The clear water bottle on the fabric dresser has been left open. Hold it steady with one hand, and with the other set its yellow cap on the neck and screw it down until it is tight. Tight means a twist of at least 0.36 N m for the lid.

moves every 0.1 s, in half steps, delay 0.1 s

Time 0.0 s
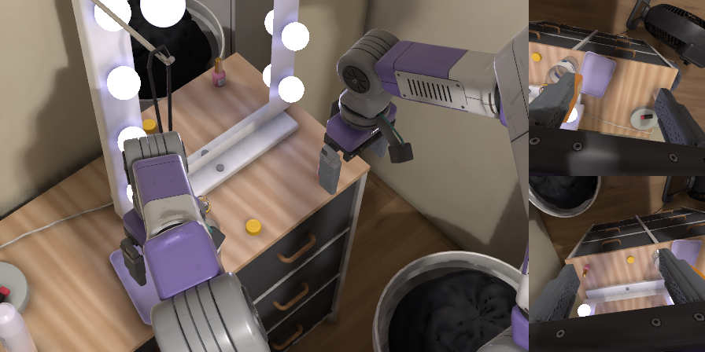C554 R537767447500600500427500432094e590683400 L470775411500600500427500432094e491692344

hold
R494510506500490500500 L508512500506488492500
R484526513500472500500 L521530499513472479500
R476540521500458500500 L527544499519460471500
R470548524500450500462 L527548502522454468500
R469550525500446500500 L528550503522452465500
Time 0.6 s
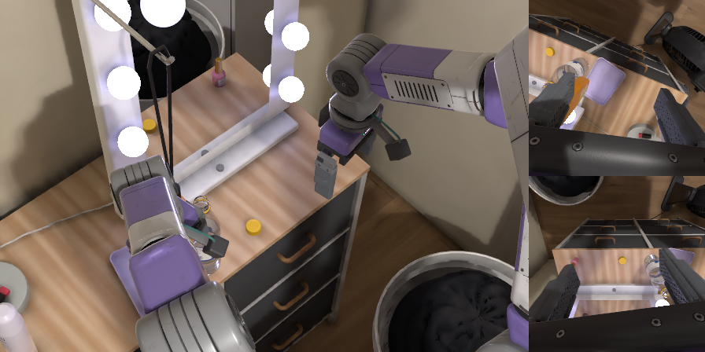C554 R534773450500600500444500417094e587685404 L475782411515598512445518419094e488692341

R471552525500444500500 L528548506522452465500
R470552527501444501500 L525548509523452466500
R470552527501444501500 L524548513523454466500
R470550527500444500500 L522550514523454466500
R469552525500446500500 L521550516523452466500
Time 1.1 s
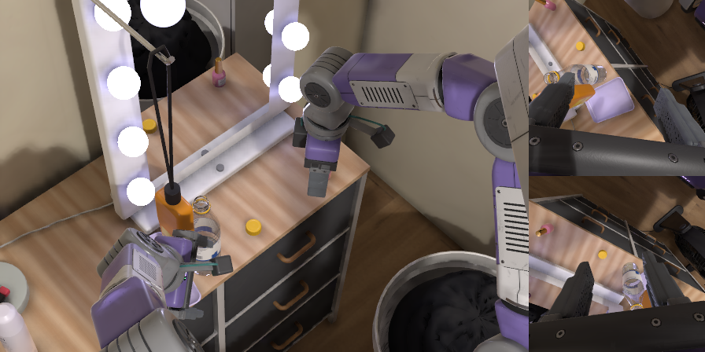C554 R526786456500600500488500401058e578693415 L481794414531587539489544411094e478696335

R469552525501446501500 L520548517522454465500
R471550525501446501500 L518546516520456466500
R471550525500446500500 L515546516522454468500
R470550524500446500500 L514546517523454466500e389706410
R470552524500446500500 L508542520524452465500e425728417
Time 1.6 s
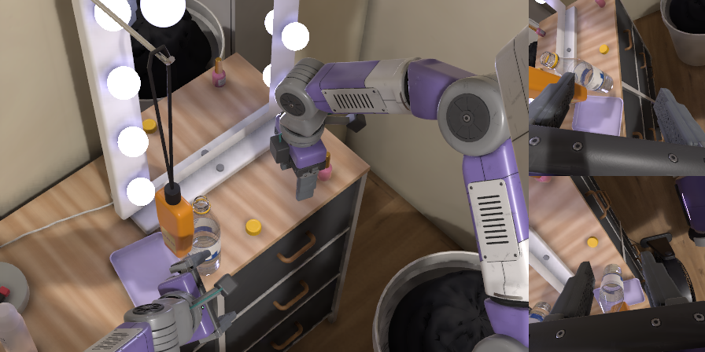C554 R517801464500600499543499410056e571705425 L487809418531564570545555430094e453720323

R471554525501444501500 L507540524526450466500
R474556525501444501500 L505540528526450466500
R476556521501444501500 L505542528526452466500
R474556520500444500500 L501544530523452466500
R477558520500446500500 L498544530523450466500e598684480
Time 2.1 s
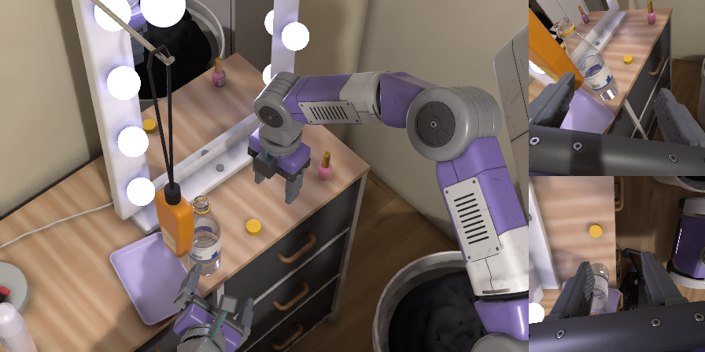C554 R510816470500600500582500443056e565719432 L489821424511540591585544470094e447781305

R480558520501446501500 L498544530522452468500e603646494
R483556517501448501500 L498542530522454468500e588602512
R483556514501448501500 L495542530520454469500e548548540
R483560514500446500500 L494544531520454469500e512506569
R483560514500448500500 L493542532522458471500e500486586
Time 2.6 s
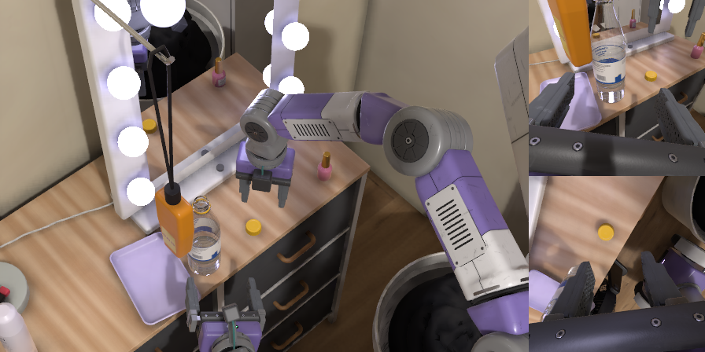C554 R505831474500600500599500490056e559735437 L487832432479523595597518517094e469814307

R486556511500452500500 L493542535519468476500e502482588
R489550508501462501500 L493540535511478486500e505484576
R491544508501480501500 L494536534504490493500e506486561
R494534506 L497526525e505488540
R497516503 L498514513e501494518
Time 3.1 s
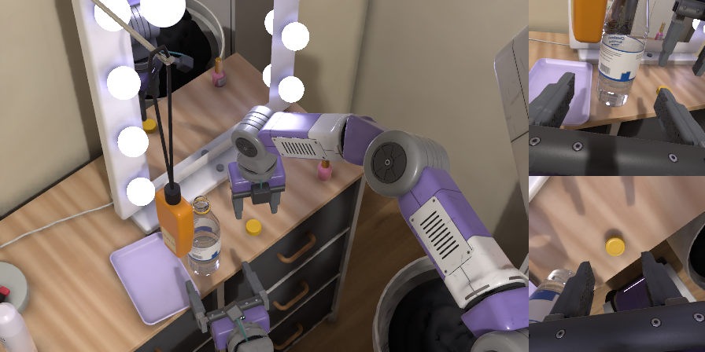C554 R502845477500600499597500522056e555751437 L485843442462517591592500539094e469810327

R499504501
hold
hold
R500514500 L491504520e500486523
R500528500 L484508541e498472547
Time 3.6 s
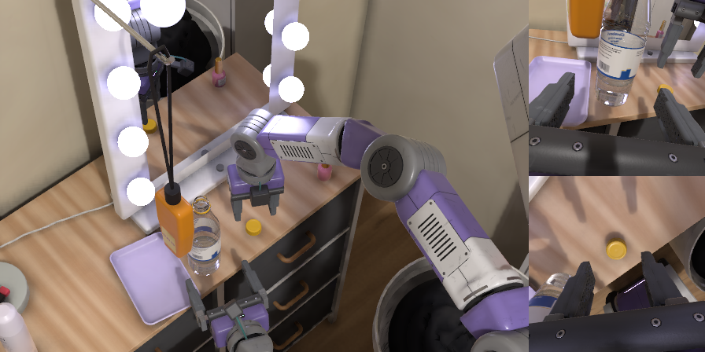C554 R501847477500600500598500522056e554753437 L485844443462517591592500539094e469809329

R501540501 L478512552e501464564
R501542501 L475512555e505460565
R500536500 L478508552e509462561
R497530500 L481508546e514468554
R499526501 L484508538e514474545
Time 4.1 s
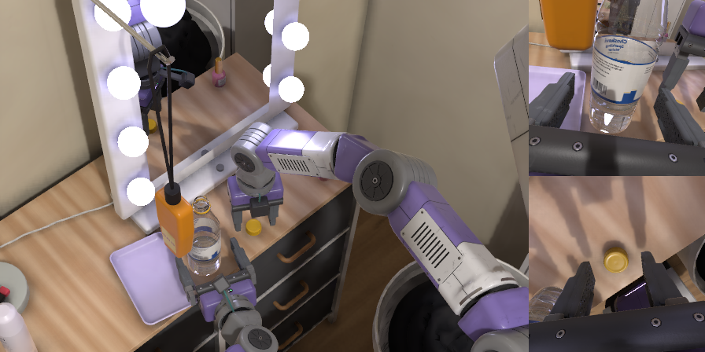C554 R501857477500600500598500522056e552761436 L479846457462517591592500539094e470800344

R499522501500500500460 L484504532500500500460e514478537
R500516500500500500460 L490506524499500499460e514482531
R499512499500500500460 L493504518499500499460e511486523
R500506500 L496502510500500500460e507492513
L500500503500500500460e501498504
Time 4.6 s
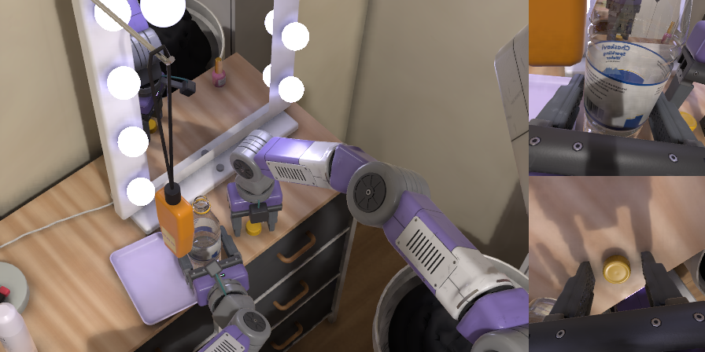C554 R501861477500600500598500522052e550766434 L476848464462517591592500539067e474795354

R500500500500500500460 L500500500500500500490
R500500500500500500469 L500500500500500500490
L500500500500500500490
hold
hold
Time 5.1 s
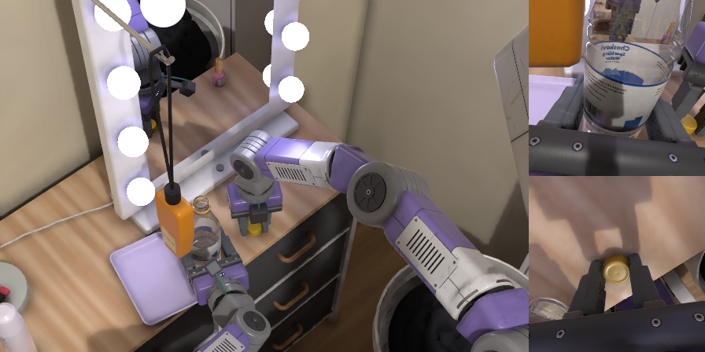C554 R501861477500600500598500522031e550766434 L476848464462517591592500539065e474794354

hold
hold
R500476500
R500450500
R501426501
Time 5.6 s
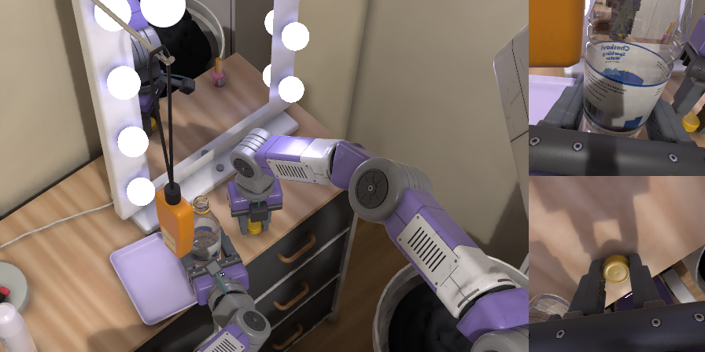C554 R501858478500600500598500522031e551764435 L476848464462517591592500539065e474794354

R500416500
R500408500
R499404499 L501500501
R499400499 L511496509e508490514
R500400500 L524492519e517480531
